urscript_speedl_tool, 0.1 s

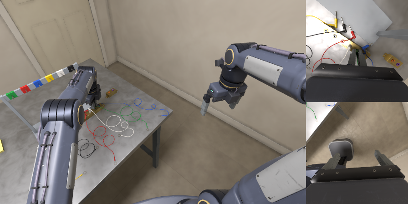R 243 472 393, 0 100 0, 97 0 26, 110. L -319 672 579, -13 99 3, 21 0 98, 8. Camera 1540, 0 74 67, 100 0 0

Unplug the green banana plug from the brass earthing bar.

speedl(in_tool([0.000, 0.000, 0.000, 0.00, 0.00, 0.00]), a=5) # right
rq_move(0) # right
speedl(in_tool([0.015, 0.005, -0.074, 0.02, -0.01, 0.00]), a=5) # left
rq_move(255) # left
